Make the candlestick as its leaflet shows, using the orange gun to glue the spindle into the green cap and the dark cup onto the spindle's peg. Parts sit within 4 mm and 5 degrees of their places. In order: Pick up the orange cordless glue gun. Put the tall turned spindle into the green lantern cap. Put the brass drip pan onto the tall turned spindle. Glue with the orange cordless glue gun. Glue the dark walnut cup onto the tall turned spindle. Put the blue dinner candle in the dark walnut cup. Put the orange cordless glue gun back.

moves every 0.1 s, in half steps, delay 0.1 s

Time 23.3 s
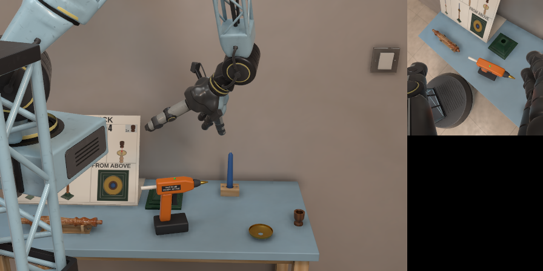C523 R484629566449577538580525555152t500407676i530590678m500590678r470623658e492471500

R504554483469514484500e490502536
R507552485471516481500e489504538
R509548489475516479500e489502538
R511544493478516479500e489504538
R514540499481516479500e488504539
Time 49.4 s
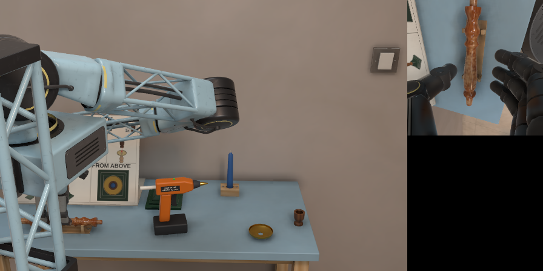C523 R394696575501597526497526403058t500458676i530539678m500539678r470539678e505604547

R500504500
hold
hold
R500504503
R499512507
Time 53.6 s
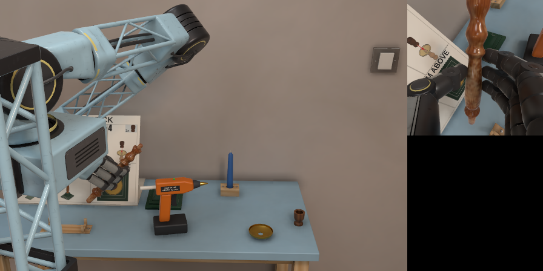C523 R437673603561553559551530420020t500476675i530520678m500520678r470522678e482562578

R601438563512492445500
R599440565511492447500
R595450564511492444500
R585464558512492445500
R556490539510494456500e420504543
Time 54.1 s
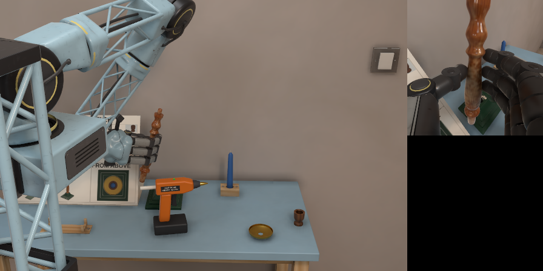C523 R461659619572515568567509427020t500476675i530520678m500520678r470522678e473551583

R529510519507496470500e390510554
R509518508505496478500e380512553
R505524504503498487500e405518538
R504524501e440516522
Re471510510
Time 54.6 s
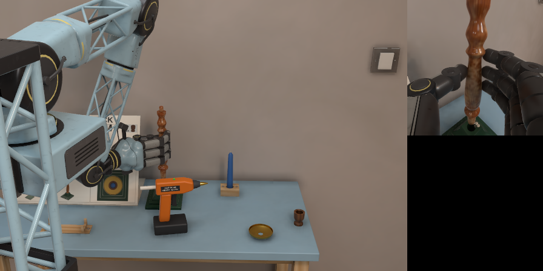C523 R466663621571500571571500429020t500476675i530520678m500520678r470522678e450554593

R500504500
hold
hold
R500508500e489504504
R502518501e478510508
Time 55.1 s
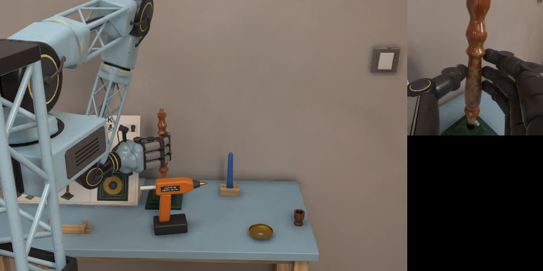C523 R466663621571500570570500429020t500476675i530520678m500520678r470522678e448554594

R500524503e471516510
R500526503500502500500e468518510
R500532500e456522512
R498540499e447530513
R498540499e442528514
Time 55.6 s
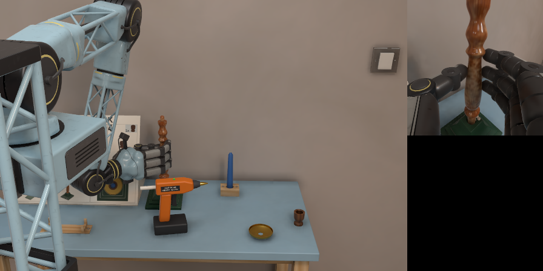C523 R466672622571500570570500429020t500476675i530520678m500520678r470522678e438561597

R498538499e443528512
R498530499499500502500e452524507
R498522499e465516505
R500508500
hold
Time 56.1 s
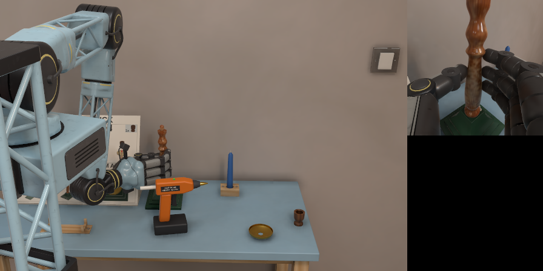C523 R466678622571500570570500429020t500476675i530520678m500520678r470522678e427566599

hold
hold
hold
hold
hold
hold
hold
hold
hold
hold
hold
hold
hold
hold
hold
hold
hold
hold
hold
hold
hold
hold
hold
hold
hold
hold
Rt500517494i500490496m500490496r500487495
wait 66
R500502500e489500501
R500496500e480494502
Re482492503
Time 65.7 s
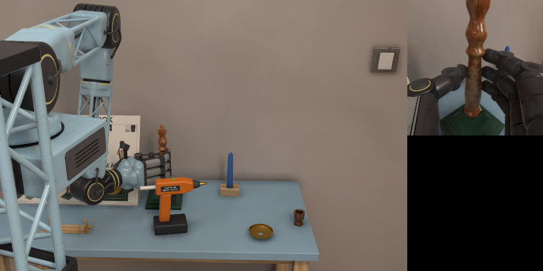C523 R466678622571500570570500429020t500476675i530520678m500520678r470522678e425565599

hold
hold
hold
hold
R500500500t500509498i500495499m500495499r500493498e492500504
Rt500501500i500499500m500499500r500499500e480500502
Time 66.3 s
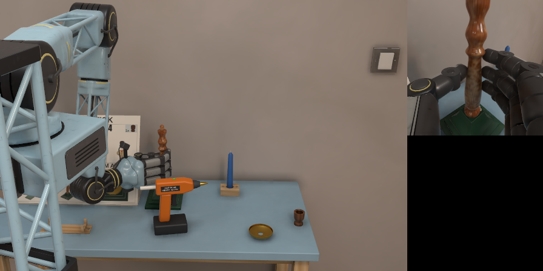C523 R466678622571501570570500429020t500476676i530519678m500519678r470522678e423565599

R498502499t500499500i500501500m500501500r500501500
hold
Rt500500499i500501499m500501499r500501499
Rt500500499i500501500m500501500r500501500
Rt500496499i500506500m500505500r500505500
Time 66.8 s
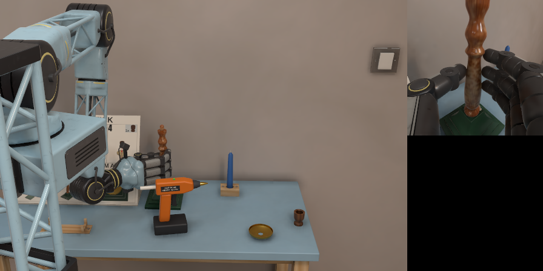C523 R466678622571501570570500429024t500473676i530521678m500521678r470524678e421565599

Rt500492499i500509500m500509500r500507500
Rt500492500i500508500
Rt500496500m500506500
Rt500499501r500502500
Rt500499500i500503500m500503500r500503500
Rr500502500
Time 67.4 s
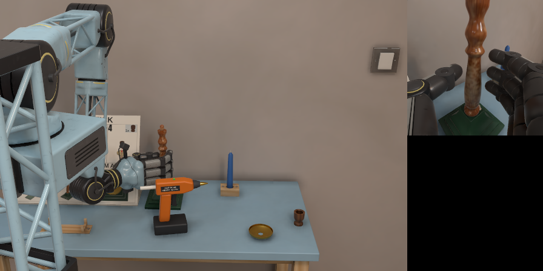C523 R466678622571501570570500429041t500467676i530530678m500531678r470531678e421565599

R495500493t500499500e483500501
R487500487e462504502
R475498477e446506502
R466496469e429506501
R464484465e420496499
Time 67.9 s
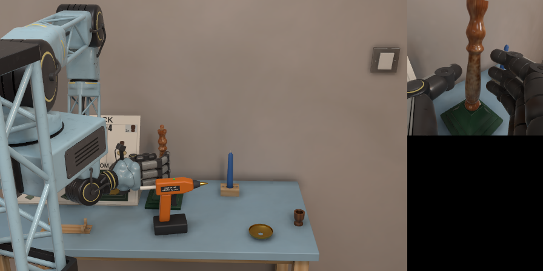C523 R461678617571501570570500429043t500466676i530532678m500532678r470532678e411566600

R469466472e420478499
R480442480e416450492
R491424489e412432486
R497412497e439418486
R500416500
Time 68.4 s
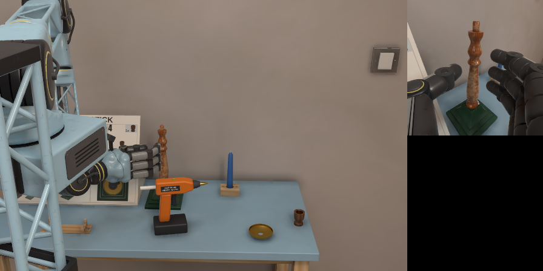C523 R456663613571501571571500429043t500466676i530532678m500532678r470532678e391552597

R502434501
R502456501
R500480500
hold
hold
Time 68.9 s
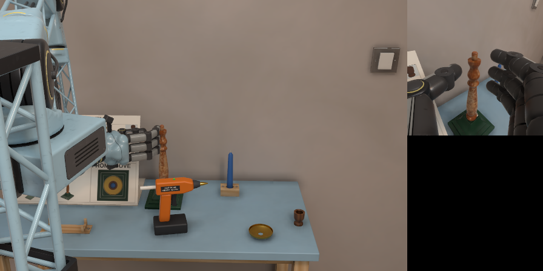C523 R457653613571501570570500429043t500466676i530532678m500532678r470532678e391542596

R500500500
Rt500499500i500501500r500501500
Rt500491503i500514503m500509503r500513503
Rt500474506i500543503m500527505r500540504
Rt500453503i500566494m500540503r500575489
Rt500450498i500574479m500548498r500569483
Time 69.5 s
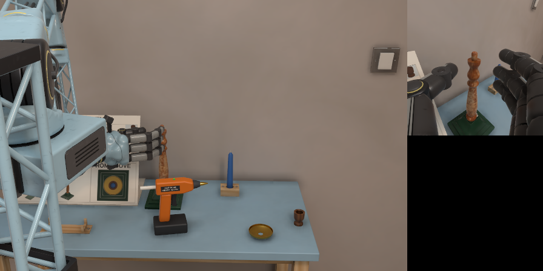C523 R457653613571501570570500429087t500445681i530570682m500555683r470569682e391542596

Rt500465496i500546482m500535496r500553476
Ri500524486m500520496r500523486
Rt500489497i500512491r500514490
Ri500509493
R501500498t500499498i500507495m500499499
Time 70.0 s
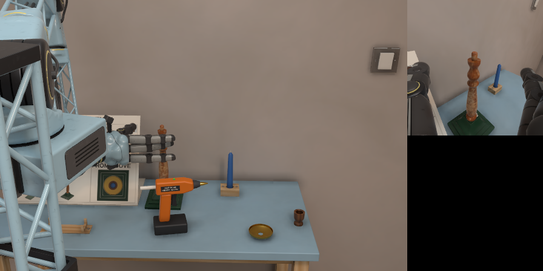C523 R457653613571501570570500429152t500407676i530622659m500590679r470624658e391542596

R508502491497500503500t500505499m500495499r500501499
R515508479495500506500t500509500m500492500
R532514459490502512500t500510499m500491500
R547522440485504518500t500510500m500490500
R563526431482504524500t500509500m500490500
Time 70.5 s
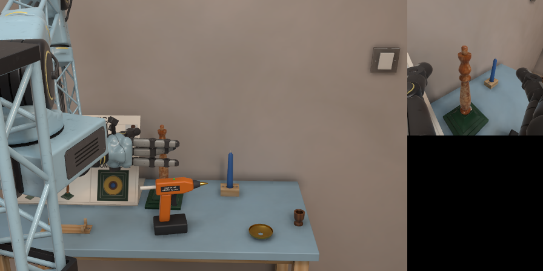C523 R462656605572511569569501428136t500419676i530625657m500578678r470625657e397540596

R572528430481504526500t500507500m500489500e571476502
R582528436478506526500t500506500m500489500e581470497
R592528446478506526500t500506499m500489499e592462493
R600526461479506525500t500507499m500490499e602458487
R604524472479504525500t500508499m500496500e603450480
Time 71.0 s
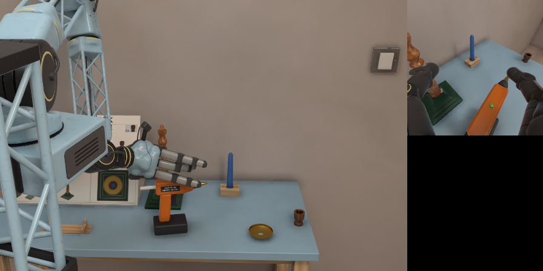C523 R484664590569538561565504424110t500429676i530625657m500562678r470625657e419534596

R606524482479504525500t500508500m500496501e604446472
R608524486479504525500t500508500e601446467
R610524487479504525500t500498500i500499501m500493500r500499501e600448461
R607526488479502525500t500498500i500500499m500499500r500500499e597454459
R603534480478502523500t500501500r500500499e598464457
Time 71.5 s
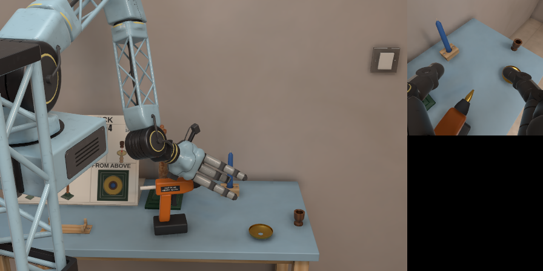C523 R511671586561561551562504422099t500434676i530625657m500556678r470624657e445523588

R598540473477502525500r500501499e598474454
R584550458477502525500t500505500i500502498m500496500r500499501e598488454
R571558447477500525500t500503500i500504496m500501500r500501500e598500454
R556570443477500525500t500503500m500499500r500500501e597516456
R548576446477500525500m500503500e589526460
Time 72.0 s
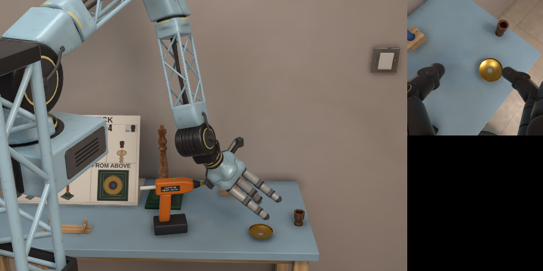C523 R531686574547580537561501420096t500438676i530620661m500557678r470625656e470522577

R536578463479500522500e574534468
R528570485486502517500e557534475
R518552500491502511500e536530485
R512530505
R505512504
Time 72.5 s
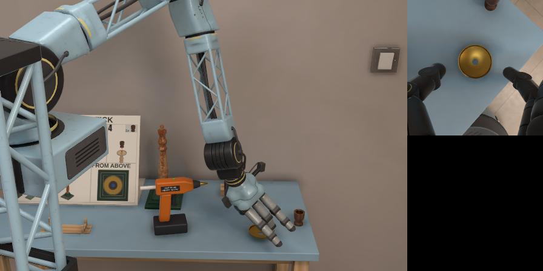C523 R538702569536589527560500420096t500439676i530619662m500558678r470625657e482530572

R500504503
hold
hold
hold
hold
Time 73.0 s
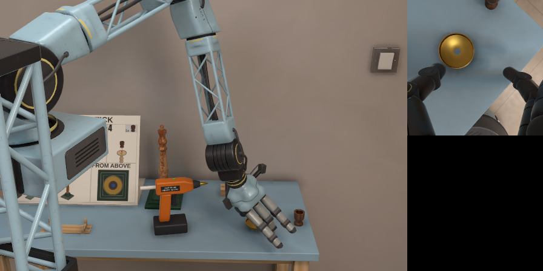C523 R538702570536589527560500420096t500439676i530619662m500558678r470625657e483531572

hold
R497494510
R492486525
R487478541500498500500
R485476550
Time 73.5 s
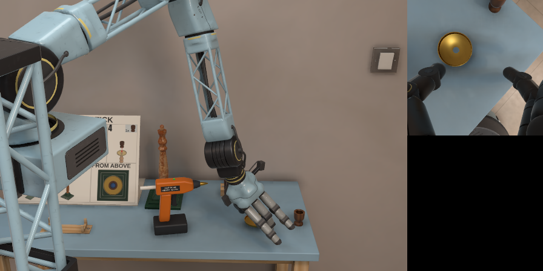C523 R537700574536589527560500420096t500439676i530619662m500558678r470625657e480528573

R491488548
R499506536e488508511
R507520519e501524508
R509522511e506526505
R506514505503500500500e506518502
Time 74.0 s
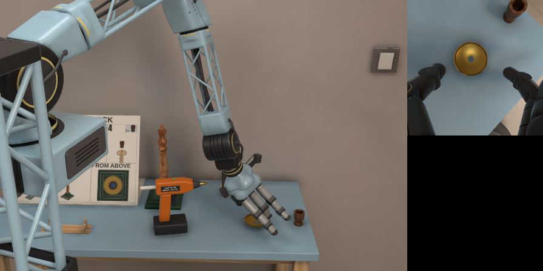C523 R537701582536589527560500420096t500439676i530619662m500558678r470625657e478529575

hold
hold
hold
R500502503t500504500m500497500
R502508507t500505500m500496500
R505516512m500496500
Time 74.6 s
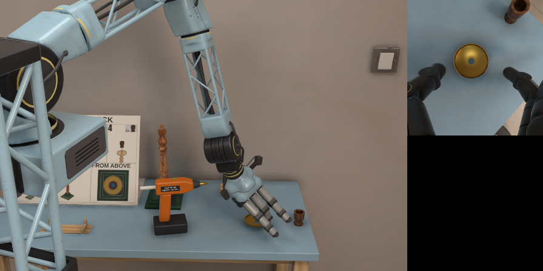C523 R537702583536589528560501420094t500440676i530619662m500557678r470625657e478531575

R507522516t500503500m500496500
R510524519t500502500
R510526513498500499500t500498500m500499500
R508520509t500502500i500504497m500494500r500498502
R505514504t500501500i500505495m500499500r500500499
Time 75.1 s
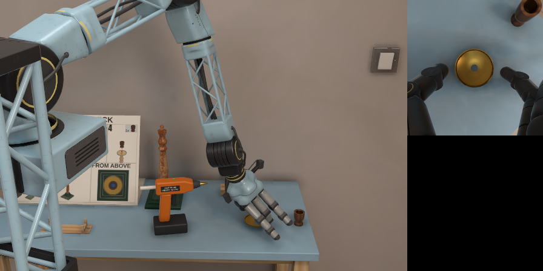C523 R539708587536589527561500420087t500443676i530619662m500553678r470625657e479537576

R503506503t500502500i500505496m500497500r500499500
Rm500502500r500501499
Rr500505496
Rr500505496
hold
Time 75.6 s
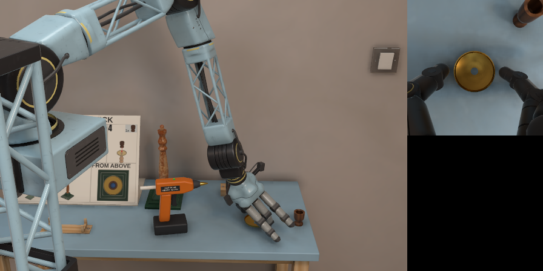C523 R540710587537589527560500420084t500444676i530625657m500552678r470624658e479538576

R500504500
R500506500
R500508500
R500508500
R498508499
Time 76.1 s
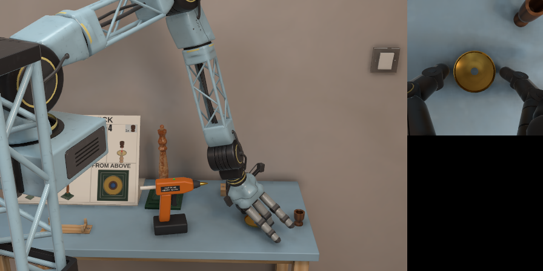C523 R540711587537589527560500420084t500444676i530625657m500552678r470623658e479540577

R498508499
R500500500m500501500
hold
hold
hold
